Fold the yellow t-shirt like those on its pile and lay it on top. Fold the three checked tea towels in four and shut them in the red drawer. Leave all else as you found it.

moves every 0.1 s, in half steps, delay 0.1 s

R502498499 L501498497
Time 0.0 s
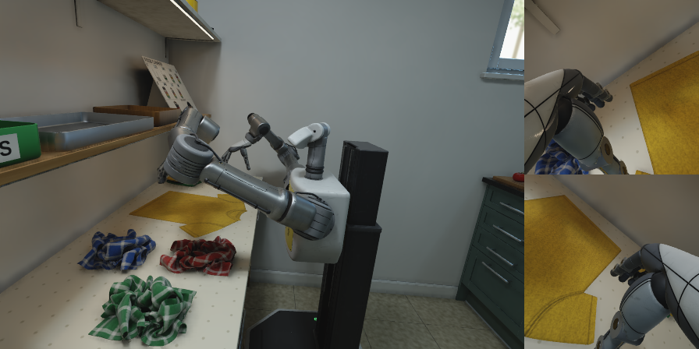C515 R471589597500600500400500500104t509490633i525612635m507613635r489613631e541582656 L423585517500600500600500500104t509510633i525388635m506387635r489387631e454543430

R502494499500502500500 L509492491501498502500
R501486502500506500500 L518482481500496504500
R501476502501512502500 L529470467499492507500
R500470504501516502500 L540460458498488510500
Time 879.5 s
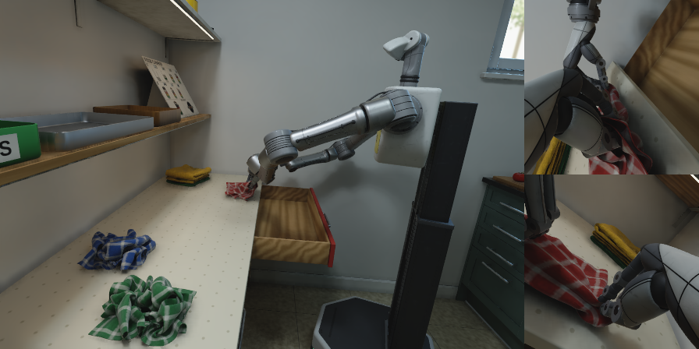C515 R493617648463593501407463503000t517544634i526555636m503551634r489549631e621568661 L491617610471591531480526405000t516462635i523450625m505452621r489440631e517542492

Rt505535481 L499500494
Rt505535481 L499498494
Rt505535481
Rt505535481
Rt505535481
Rt505535481
R507500501t505535481 L503500492
R516502501t505535481 L510502493
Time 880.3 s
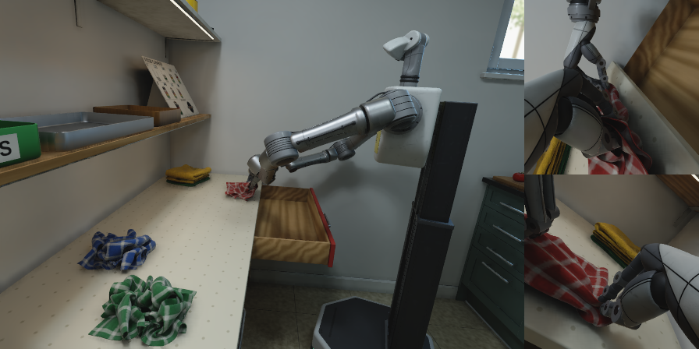C515 R493617648463593501407463503000t517544634i526555636m503551634r489549631e621568661 L491617610471591531480526405000t516462635i523451625m505452621r489440631e518543492

R525504502t505535481 L520504495
R534506502t505535481 L531506495499500498500
R540510501501500497500t505535481 L537510494
R542514501t505535481 L540512495501498497500
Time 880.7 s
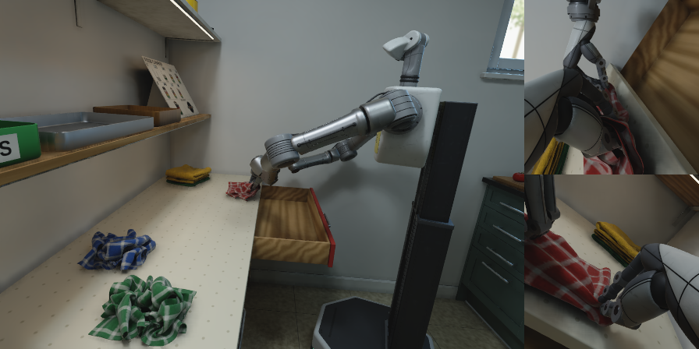C515 R497618648463593501407463504000t518544634i526555636m503551634r489549631e626569661 L496618610471591531480526405000t516462635i523451625m505452621r489440631e519545491

R544516500501500497500t505535481 L541514494
R544516500501500497500t505535481 L541516494501498497500
R542518501500500496500t505535481 L540518495
R540520501t505535481 L538520496499498498500
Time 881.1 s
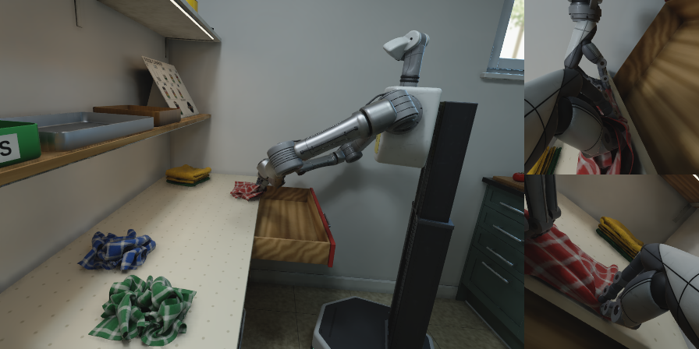C515 R506622648465594501407465503000t518544634i526555636m503551635r489549631e633571662 L504621610473591531481527405000t516462635i523451625m505452621r489441631e522552489

R540520501t505535481 L537522494499498498500
R539522500501500497500t505535481 L537522494501498497500
R538524500500502496500t505535481 L535522495501500497500
R534526502500502496500t505535481 L532526494500500496500
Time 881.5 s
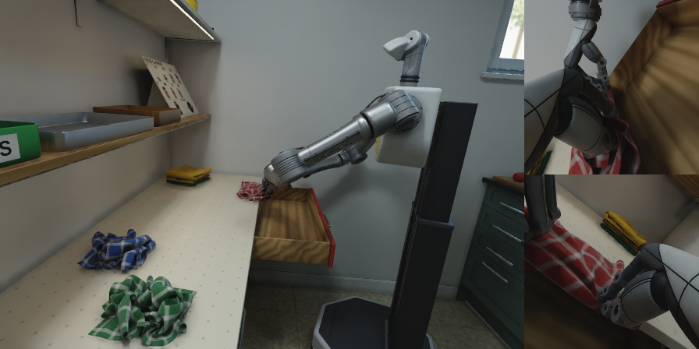C515 R514626647466594500406466503000t518544634i526555636m503551635r489549631e640573662 L512626610474592531482527405000t516462635i523451625m505452621r489441631e526559488

R531528501502500495500t505535481 L531530495500498496500
R531532501501500493500t505535481 L528532494500498496500
R529532502501500493500t505535481 L526534495500500496500
R529536500t505535481 L526536495500500496500
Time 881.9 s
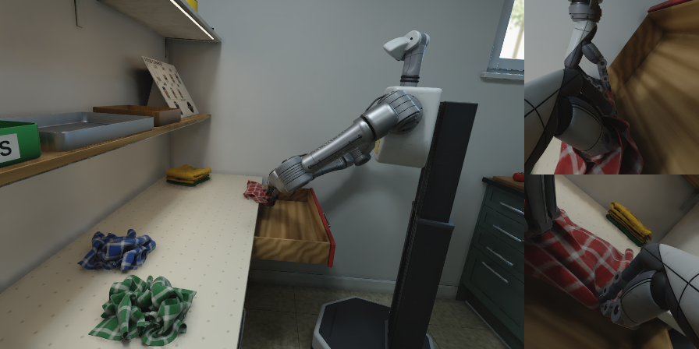C515 R521632648470595500405470504000t518544634i526555636m503551635r489549631e645574661 L519632610477592531483528405000t516462635i523451625m505452621r489441631e530565488

R529536500500500496500t505535481e510504498 L526538495499498494500
R529536500501500493500t505535481e507500501 L526534495499498494500
R531534501501500493500t505535481 L526534495500500496500
R533532500501500493500t505535481 L528532494500500496500
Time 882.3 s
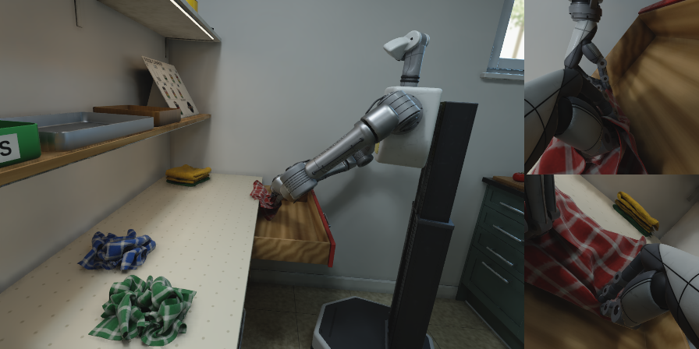C515 R527640647473596500404473504000t518544634i526555636m503551635r489549631e648575661 L525640610481593531484528405000t516462635i523451625m505452621r489441631e535570489

R534528502501500493500t505535481 L531528495499498494500m500511490
R536526501501500493500t505535481 L533526496499498494500
R536524501501500493500t504535481 L532524494501500493500
R533520500501500493500t504535481 L530522493501500493500
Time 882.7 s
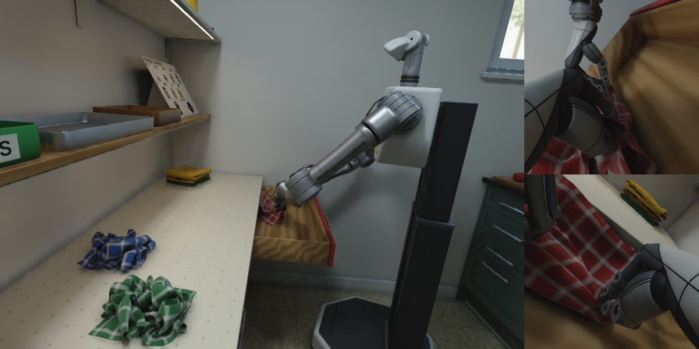C515 R534647648478598500403478504000t518544634i526555636m503551635r489549631e652576660 L532646610485594531486529405000t516462635i523451625m505452621r489441631e540575489

R527516501501500493500t504535481 L526518495
R522512501t504535481 L519512494498498496500
R516506501t504535481 L511506495i498511492
Rt504535481 L505504496
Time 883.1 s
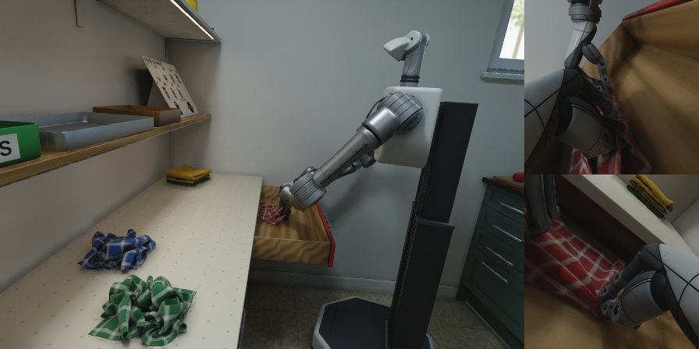C515 R539650647482598500402482504000t518544634i526555636m503551635r489549631e655576660 L538650610489594531487529405000t516462635i523451625m505452621r489440631e543579489

Rt504535481 L500502496500500500500
Rt504535481 L499500494
Rt504535481
Rt504535481
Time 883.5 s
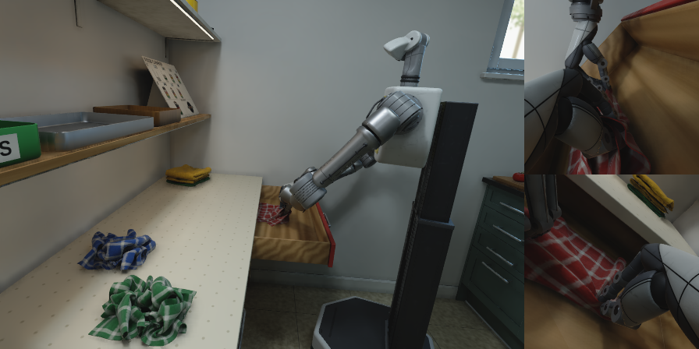C515 R540651648482598500402482504000t518544634i526555636m503551635r489549631e655576660 L538651610489595531487529405000t516463635i523451625m505452621r489441631e544579489

Rt504535481
R504500500501500497500t504535481 L502500495
R509500500t504535481 L506502495499498498500
R516500501500502496500t504535481 L513504494500498496500
R522502501499502494500t504535481 L519504494499500494500
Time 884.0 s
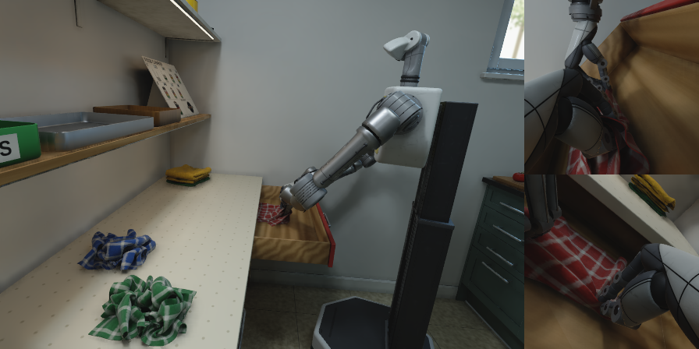C515 R541651647483599500402483504000t518544634i526555636m503551635r489549631e656576660 L539651610490595531487529405000t516463635i523451625m505453621r489441631e544579489

R527504501501500493500t504535481 L525504493499500494500
R530504499501500493500t504535481 L528506494499498494500
R530504499501500493500t504535481 L528506494501498493500
R529504500501500493500t504535481 L524504496501500493500
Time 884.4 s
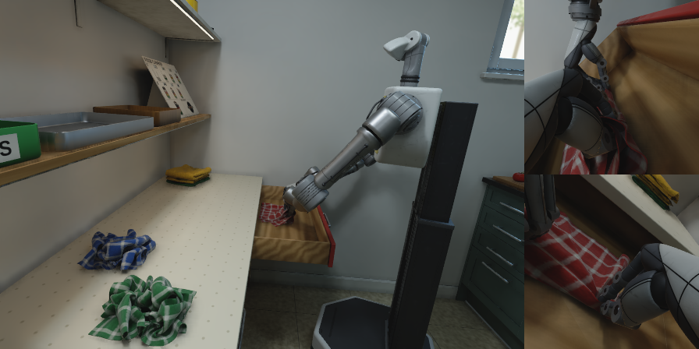C515 R547652647488599500401488504000t518544634i526555636m503551635r489549631e658574662 L545652609495595531489530405000t516463635i523451625m505452621r489441631e546581489

R522502501501500493500t504535481 L520504495
R516502501t504535481 L514502496
R511500499500500496500t504535481 L509502496499498498500
R506500499t504535481
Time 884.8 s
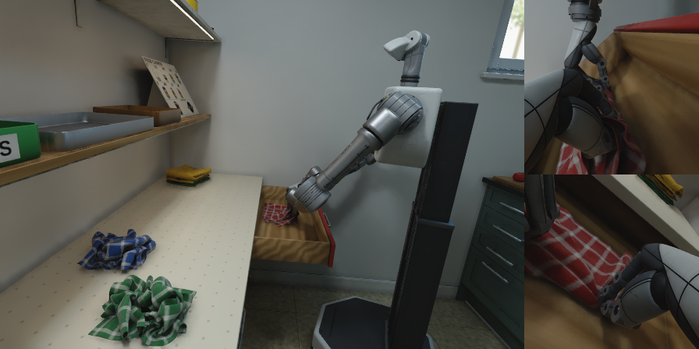C515 R551653647491600500400491504000t518544634i526555636m503551635r489549631e660572663 L549653609497595531489530405000t516463635i523451625m505453621r489441631e547582489

Rt504535481
Rt504535481
Rt504535481 L498500496500500500500
Rt504535481
Rt504535481
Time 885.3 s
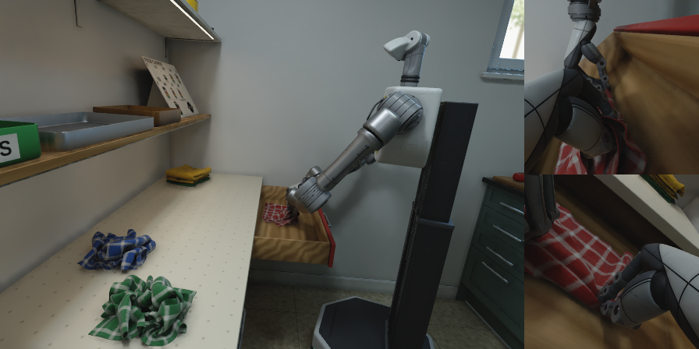C515 R551653647492600500400492504000t518544634i526555636m503551635r489549631e660572664 L549653609498595531490530405000t516463635i523451625m505453621r489441631e548582489

Rt504534482i493476489 Lt499504499i502483510m501481514r500491500
Rt502522490i496487494m503497497r500508502 Lt499508499i503475511m502473516r500488500
Rt499499498i499506499m503512500r500514501 L500498496t498512499i503466511m502464515r500488500
Rt497485500i499512499m503521501r500522501 Lt499509500i501484503m501483505r500492500
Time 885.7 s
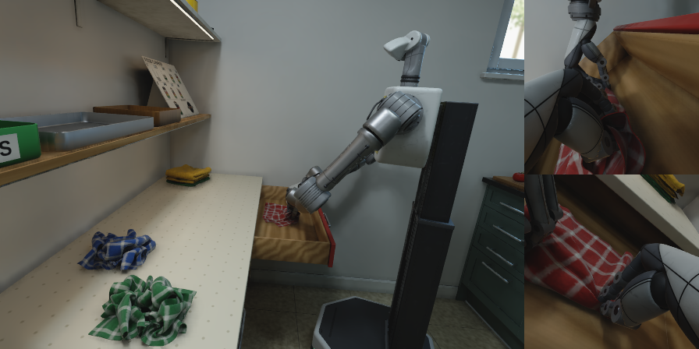C515 R551653647492600500400492504000t518545633i525556636m504553635r489554632e660572664 L549653609498595531490530405019t516467634i525431635m507432635r489431631e548582489

Rt497481501i500518500m502520501r500517500 Lt499503500i500499499m500498499
Ri500515500 Li499507498m499506498
Rt499494501i500507500m500504500r500504499 Lm499505498
hold
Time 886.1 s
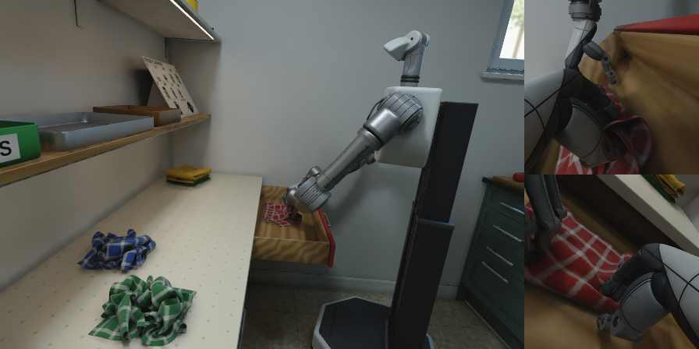C515 R551653647492600500400492504030t515527634i525574636m507574635r489573632e660572664 L549653609498595531490530405032t515473634i525425635m507424636r489425631e548582489

Rt500501500r500501500 Lt500496500i500501500r500503500
Lt501492498i500503499m500502499r500505500
Lt501491498i500504499
Lt500494499m500502500r500503500
Lt499499500i500501500
